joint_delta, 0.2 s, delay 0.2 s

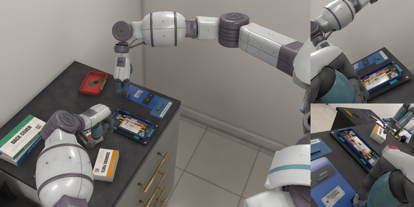R joints 98 37 -78 66 115 -82 -85, 798 -189 925, 0 0 -100, -34 94 0, 1, tips 21 43 153, 24 73 155, 8 54 93. L joints 96 45 -80 91 124 -57 -57, 709 64 984, -9 -28 -96, -3 96 -28, 0, tips 30 -55 100, 26 -60 154, 8 -54 93. Torso joints 477. Base. Camera 218 628 1911, 32 -60 -73, -88 -47 0

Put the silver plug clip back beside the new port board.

R494500500500496500493500t500500500i500500500m500500500 Lt500499500i500501500m501500500 B500500500
